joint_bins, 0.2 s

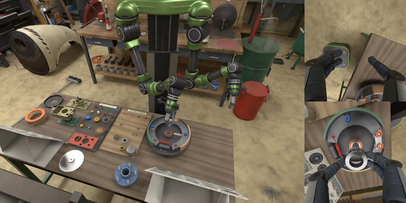R joints -41 23 108 -38 -107 -134, 497 54 199, 0 0 -100, -91 41 0, 45, tips 0 -30 145, 12 32 147, -12 32 147. L joints 57 -5 139 34 -106 142, 306 454 168, 1 -1 -100, 100 0 1, 61, tips 0 40 145, 12 -39 147, -12 -39 147. Torso joints 626. Base. Camera 1207 -6 998, -73 -5 -68, -5 100 -1

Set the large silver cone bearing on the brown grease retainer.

129 126 126 129 130 129 62 128 128 128 128 128 128 128 128 128 128 128 128 128 128 128 125 128 128 128 128 128 128 128 128 128 128 128 128 128
